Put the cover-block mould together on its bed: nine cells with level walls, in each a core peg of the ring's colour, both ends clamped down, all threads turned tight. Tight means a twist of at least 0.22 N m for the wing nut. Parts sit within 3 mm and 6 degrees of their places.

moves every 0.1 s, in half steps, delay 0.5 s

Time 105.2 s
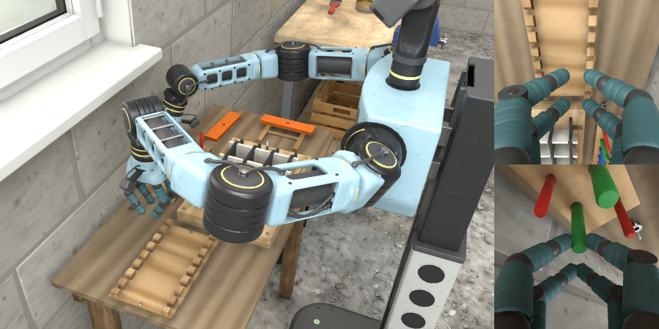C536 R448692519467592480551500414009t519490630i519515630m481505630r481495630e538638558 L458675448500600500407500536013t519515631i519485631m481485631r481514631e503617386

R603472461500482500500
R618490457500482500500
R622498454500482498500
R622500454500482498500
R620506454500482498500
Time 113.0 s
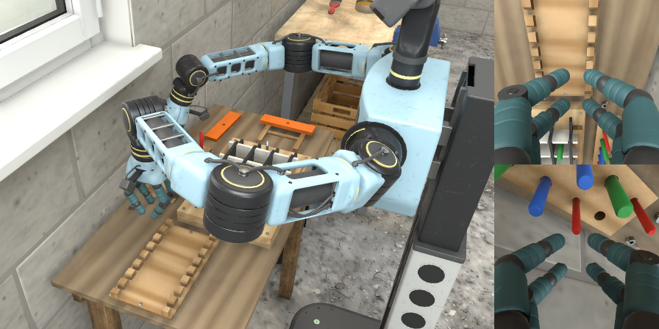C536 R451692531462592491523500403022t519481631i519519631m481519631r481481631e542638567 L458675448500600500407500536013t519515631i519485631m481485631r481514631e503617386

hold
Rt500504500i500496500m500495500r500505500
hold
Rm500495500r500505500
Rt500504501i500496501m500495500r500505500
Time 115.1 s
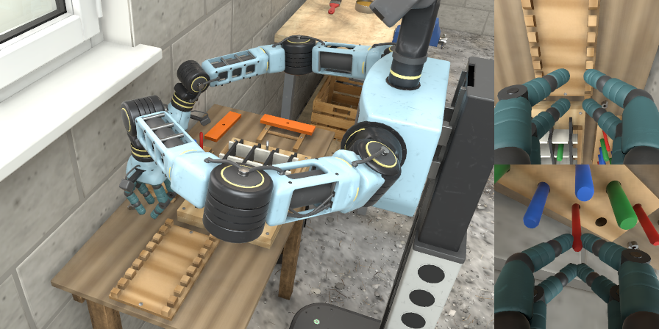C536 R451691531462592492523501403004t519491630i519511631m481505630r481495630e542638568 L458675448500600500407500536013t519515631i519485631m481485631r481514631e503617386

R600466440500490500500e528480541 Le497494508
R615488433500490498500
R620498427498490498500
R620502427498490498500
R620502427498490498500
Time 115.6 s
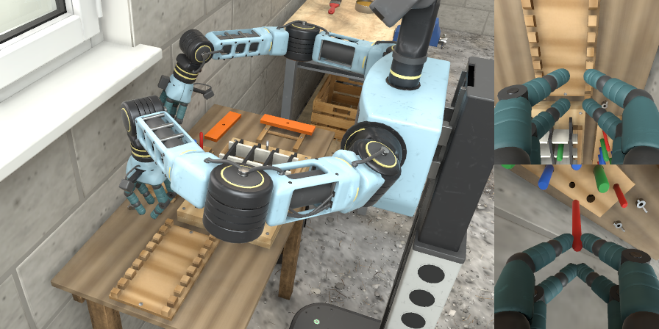C536 R457670527462592490528501404004t519491631i519511631m481505630r481495630e544629571 L458675448500600500407500536013t519515631i519485631m481485631r481514631e503617386

R620502427498490498500
R618508427498490498500
R612522432500488498500
R589546445500490498500
R558574466498490498500e498528500
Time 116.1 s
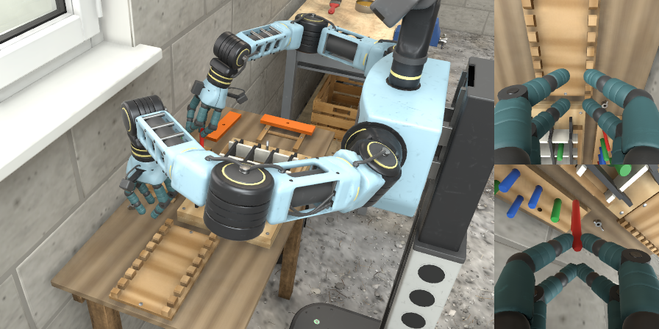C536 R481669512462592487534501406004t519491631i519511631m481505630r481495630e549627578 L458675448500600500407500536013t519515631i519485631m481485631r481514631e503616386

R529586484
R511578496
R506556501
R504530501
hold
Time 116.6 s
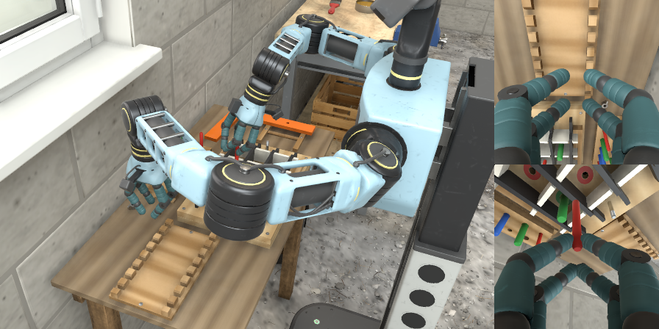C536 R501675499463592485540501409004t519491631i519511631m481505630r481495630e549629578 L458675448500600500407500536013t519515631i519485631m481485631r481514631e503616386

hold
hold
hold
R502504500
R504508501500500498500
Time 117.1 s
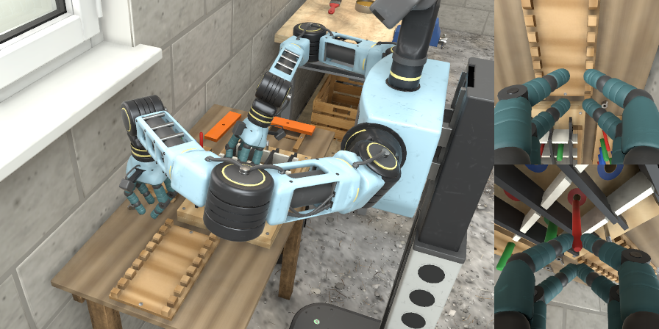C536 R502686499464592483542500409004t519491631i519511631m481505630r481495630e550634579 L458675448500600500407500536013t519515631i519485631m481485631r481514631e504617386

R504512501
R504512501
R502510500
R502508500
hold
R502504500
hold
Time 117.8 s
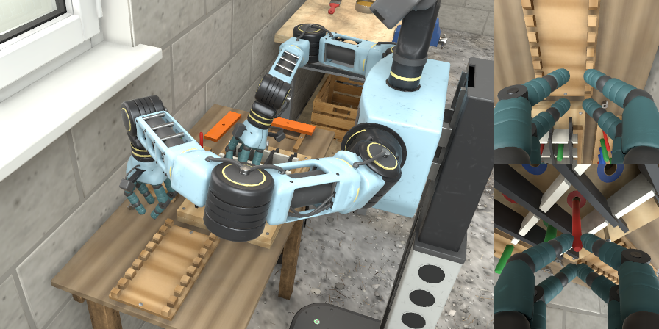C536 R502688499465592484542500409004t519491631i519511631m481505630r481495630e550635579 L458675448500600500407500536013t519515631i519485631m481485631r481514631e504617386

hold
R502504500
R502508500
R504510503
R504512503
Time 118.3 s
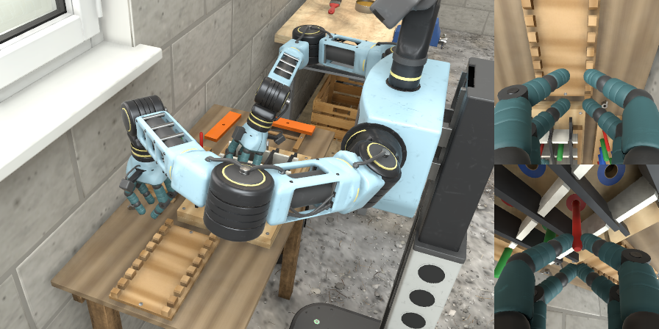C536 R502689499465592484542500409004t519491631i519511631m481505630r481495630e550636578 L458675448500600500407500536013t519515631i519485631m481485631r481514631e504617386

R504512503
R502514500
R502510500
hold
hold
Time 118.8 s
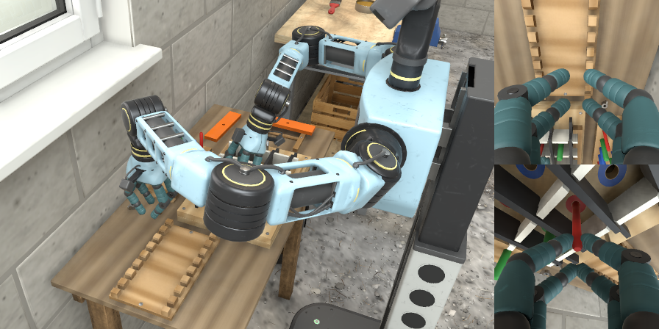C536 R502691499465592484542500409004t519491631i519511631m481505630r481495630e550637578 L458675448500600500407500536013t519515631i519485631m481485631r481514631e504617386

Rt500509496i500484493m500487493r500513493
Rt500503499i500495498m500496498r500504498
Rt500499500i500501500m500501500r500499500
Rt500497500i500503500m500503500r500497500
Rt500495500i500505500m500506500r500494500
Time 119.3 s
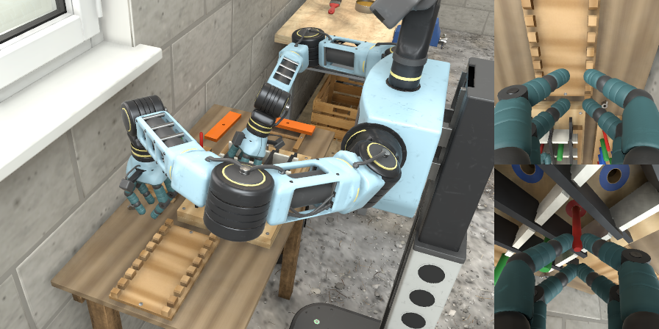C536 R502693499465592484542500409004t519491631i519511631m481505630r481495630e550638578 L458675448500600500407500536013t519515631i519485631m481485631r481514631e504617386

Rt500491499i500509499m500510500r500490500
Rt500493500i500506500m500509501r500491501
Rt500496500i500503500m500507501r500493501
hold
Ri500499500
R502496500
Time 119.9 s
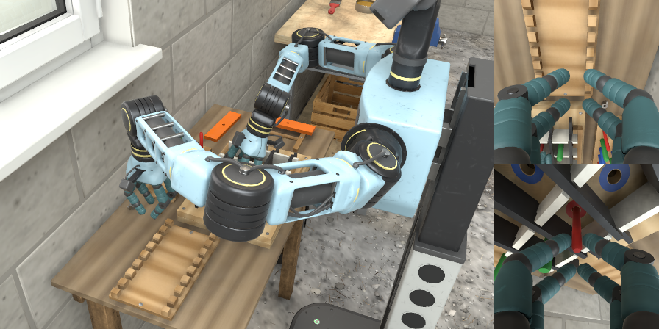C536 R502693499465592484542500409015t519485631i519516631m481511630r481489630e550638578 L458675448500600500407500536013t519515631i519485631m481485631r481514631e503617386

R502484500m500501500r500499500
R502474502500498500500
R492466511500496500500
R478466523500494500500
R452474547502488498500
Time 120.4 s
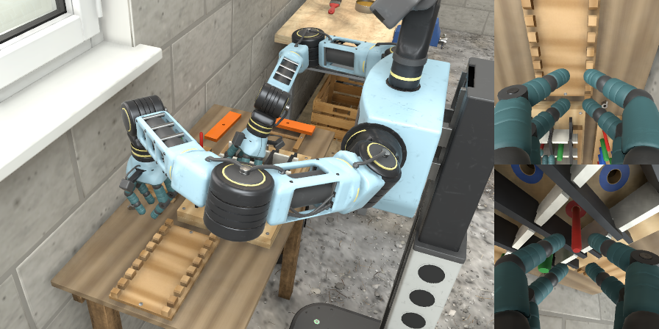C536 R502693499465592484542500409022t519481631i519519631m481518631r481482631e550638578 L458675448500600500407500536013t519515631i519485631m481485631r481514631e504617386

R427484568503482496500e514484516
R411494581503476496500
R404496588503474496500
R401496592505474497500
R401496592505476497500
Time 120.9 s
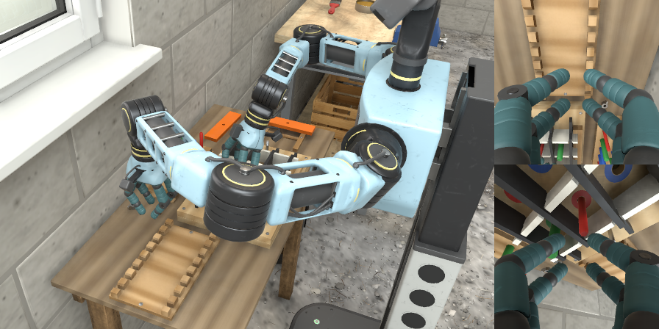C536 R498687502466593483545500411021t519481631i519519631m481518631r481482631e551635580 L458675448500600500407500536013t519515631i519485631m481485631r481514631e504617386

R401496592505476497500
R401496590505476497500
R404498588505474497500
R413502580504476499500
R438514559504484499500
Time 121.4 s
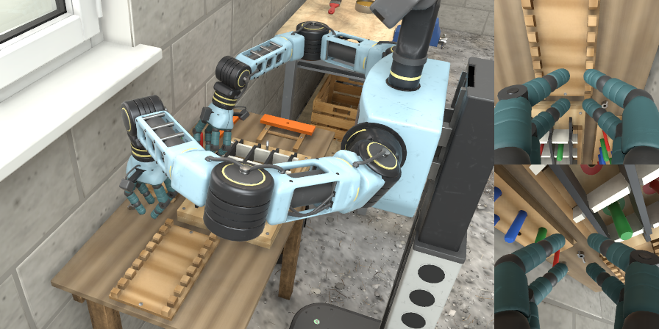C536 R478686520474594480560500420021t519481631i519519631m481518631r481482631e551634580 L458675448500600500407500536013t519515631i519485631m481485631r481514631e504616386

R464524535504490501500
R485522516
hold
hold
hold
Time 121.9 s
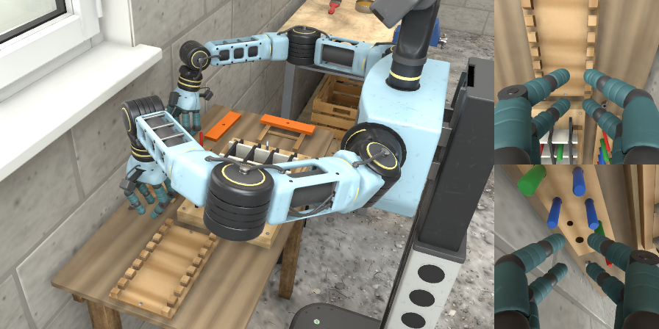C536 R459687537480595477573499432021t519481631i519519631m481518631r481482631e544635570 L458675448500600500407500536013t519515631i519485631m481485631r481514631e504616386

hold
hold
R504500503
R502512502498502500500
R502526502
R502534500
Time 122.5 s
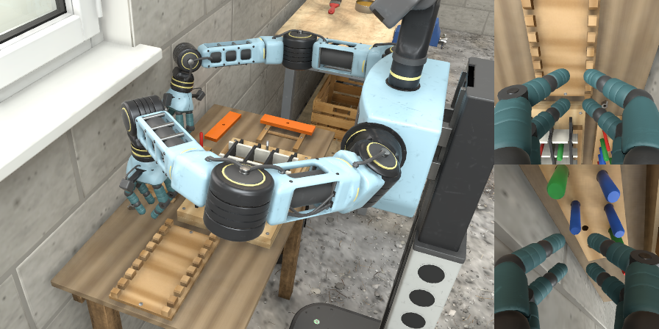C536 R456690539480596478575500433021t519481631i519519631m481518631r481482631e542636568 L458675448500600500407500536013t519515631i519485631m481485631r481514631e504616386

R502534500
R502522500
hold
R504504501500500502500
R504500501
hold
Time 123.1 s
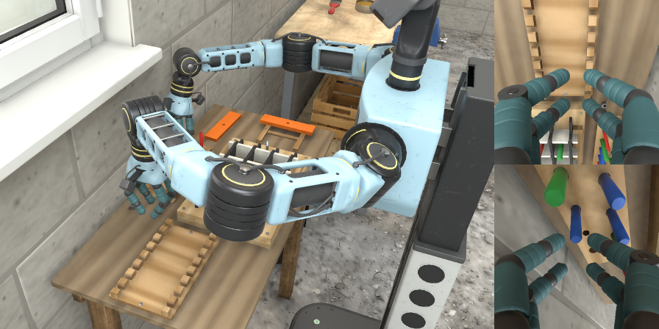C536 R456695539481596478574499433021t519481631i519519631m481518631r481482631e542638567 L458675448500600500407500536013t519515631i519485631m481485631r481514631e504616386

hold
Rt500504500i500496500m500495500r500505500
hold
Rt500504500i500496500m500495500r500505500
Rt500504500i500496500m500495500r500505500
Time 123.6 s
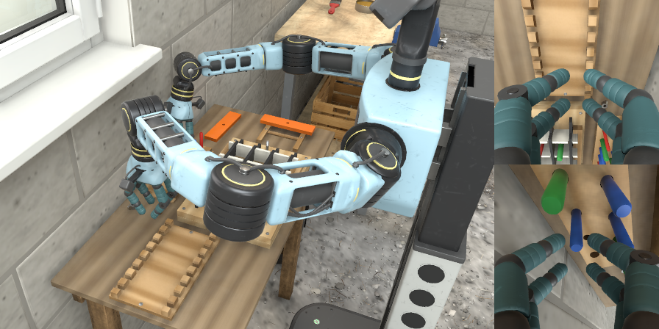C536 R456696539480595478574500433021t519481631i519519631m481518631r481482631e542639568 L458675448500600500407500536013t519515631i519485631m481485631r481514631e504616386

Rt500504500i500496500m500495500r500505500
Rt500504500i500496500m500495500r500505500
Rt500499500i500501500m500495500r500505500
Rm500495500r500505500
Rt500501499i500498499m500499499r500501499
Rt500508498i500488496m500492496r500509496
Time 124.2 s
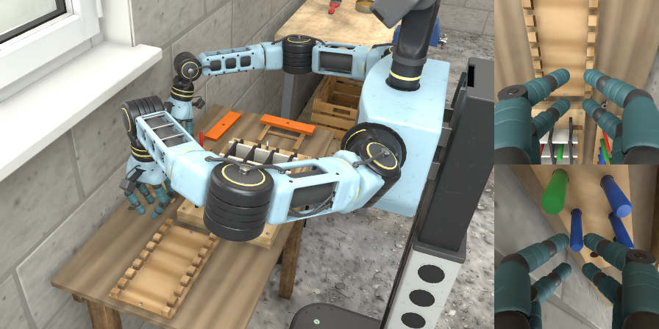C536 R456696539480595478574500433011t519486631i519514631m481513631r481488631e542639568 L458675448500600500407500536013t519515631i519485631m481485631r481514631e504616386

Rt500514495i500480492m500483491r500517491
Rt500516493i500475488m500478487r500522487
R504488501
R504470501t500515493
R504442501
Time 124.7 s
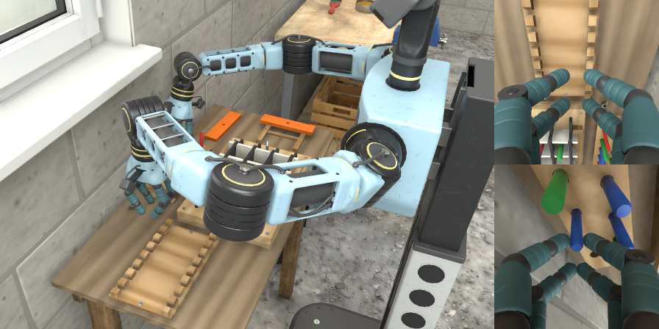C536 R456696539480595478574500433011t519487631i519514631m481507631r481493631e542639568 L458675448500600500407500536013t519515631i519485631m481485631r481514631e504616386

R504416501
R506396499
R511384494
R530394478
R560422454
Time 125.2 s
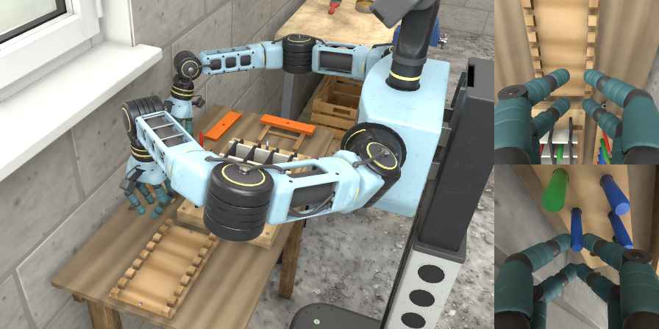C536 R456694539480595478574500433006t519489630i519512631m481505630r481495630e542637568 L458675448500600500407500536013t519515631i519485631m481485631r481514631e504616386

R585456436
R600482426
R605496421
R607500419
R608502417
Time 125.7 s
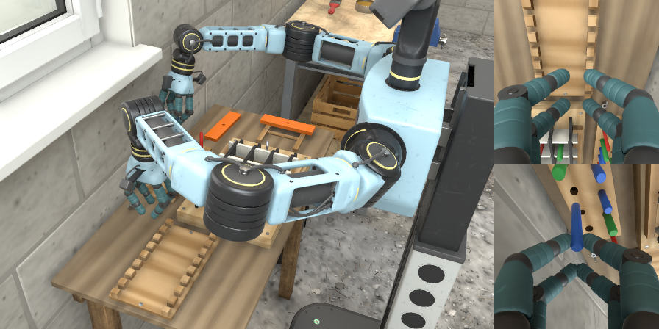C536 R459673537480595478574500433006t519489630i519512631m481505630r481495630e544628571 L458675448500600500407500536013t519515631i519485631m481485631r481514631e504616386

R608502417
R608502417
R608500417e502486500
R608500417e495488493
R608502415e490486488
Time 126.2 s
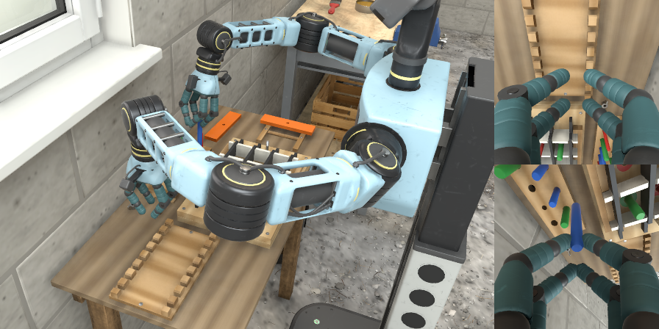C536 R478669521479595478574501432006t519489630i519512631m481505630r481495630e551627580 L458675448500600500407500536013t519515631i519485631m481485631r481514631e504617386

R603512421
R594530429
R573554444
R545576468
R522582485
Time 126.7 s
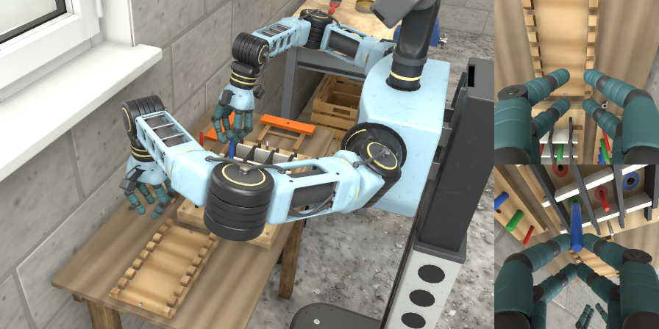C536 R500669504479595478574501432006t519489630i519512631m481505630r481495630e551624580 L458675448500600500407500536013t519515631i519485631m481485631r481514631e503616386

R509574497
R506552501
R504528501
R504510501
hold
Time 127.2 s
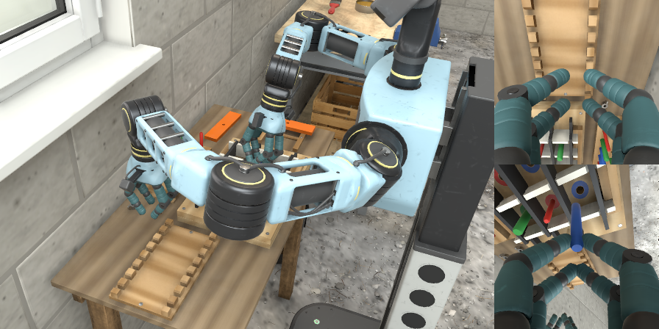C536 R515678492480595478574500432006t519489630i519512631m481505630r481495630e548628577 L458675448500600500407500536013t519515631i519485631m481485631r481514631e503616386

hold
hold
R502502502
R499506504500500498500
R499508504
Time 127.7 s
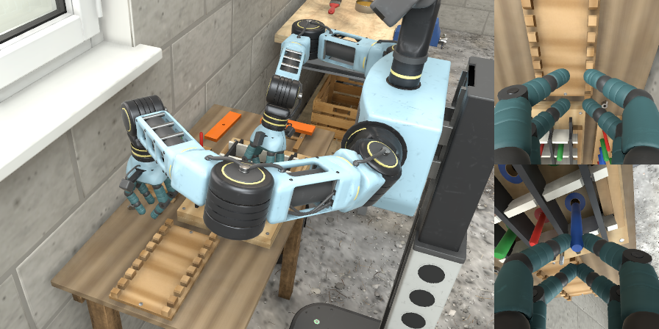C536 R516687492480595478574500433006t519489630i519512631m481505630r481495630e548632577 L458675448500600500407500536013t519515631i519485631m481485631r481514631e503616386

R502510502
R502510502
R502508500
R502506500
hold
hold
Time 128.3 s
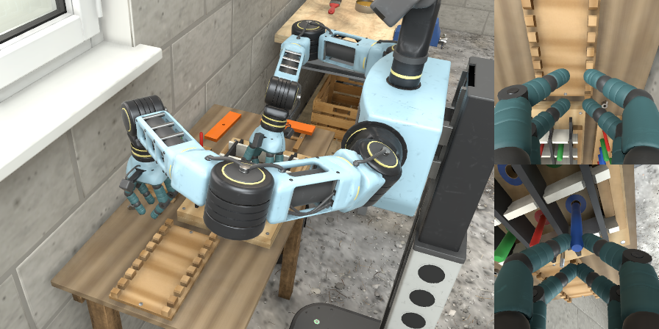C536 R515688492481596478574499433006t519489630i519512631m481505630r481495630e548632577 L458675448500600500407500536013t519515631i519485631m481485631r481514631e503616386

R504502503
R504504503
R502508500
R502510500
R502512500
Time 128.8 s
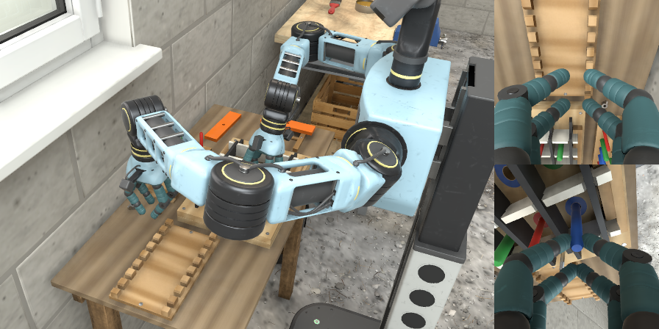C536 R515690492481596478574499433006t519489630i519512631m481505630r481495630e548633577 L458675448500600500407500536013t519515631i519485631m481485631r481514631e503616386

R504514501
R504514501
hold
R502504502
hold
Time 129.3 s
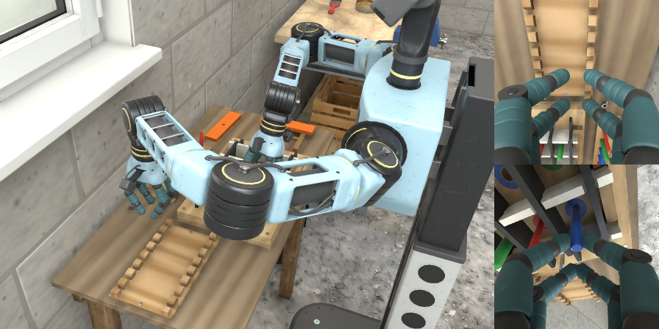C536 R515691492481596478574499433006t519489630i519512631m481505630r481495630e548634577 L458675448500600500407500536013t519515631i519485631m481485631r481514631e503616386

hold
hold
Rt500511495i500481491m500484491r500516491
Rt500504499i500494498m500495498r500505498
Rt500499500i500501500m500501500r500499500
